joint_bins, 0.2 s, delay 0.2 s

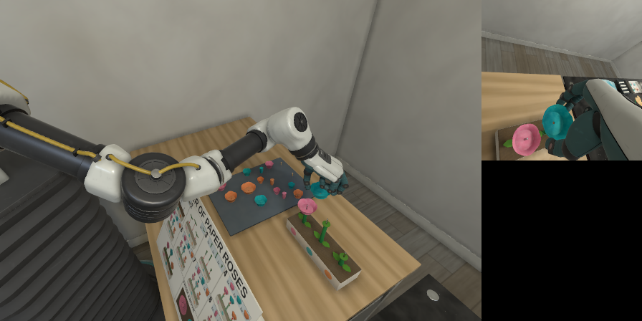R joints 7 61 68 26 -71 70, 352 -747 230, 0 0 -100, 14 -99 0, 51, tips 15 13 125, 24 80 125, 6 80 125, -10 41 65, -21 39 59. Torso joints 449. Base. Camera -131 -722 697, 71 31 -63, 37 -93 -5

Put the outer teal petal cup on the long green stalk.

128 128 128 128 128 128 132 128 128 128 128 128 128 128 128 128 128 128 128 128 128 128 128 135 135 117
